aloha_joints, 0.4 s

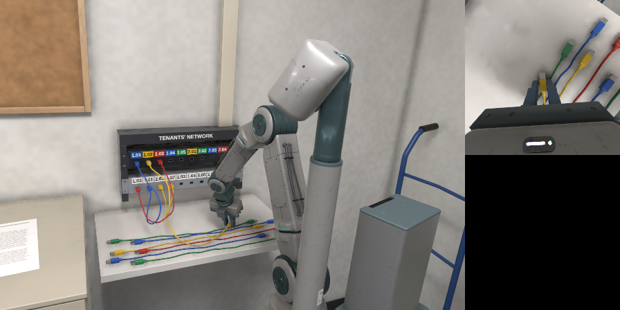R joints 13 21 5 119 -44 33 91, 522 -145 19, 19 -38 -91, -89 -45 0, 18. Torso joints 373. Base. Camera -416 627 660, 74 -61 -30, -62 -78 5
[0.226, 0.363, 0.095, 2.082, -0.769, 0.575, 1.590, 0.16, 0.373, 0.000, 0.000, 0.000]

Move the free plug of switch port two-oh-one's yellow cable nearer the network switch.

[0.220, 0.371, 0.090, 2.084, -0.778, 0.568, 1.601, 0.00, 0.373, 0.000, 0.000, 0.000]
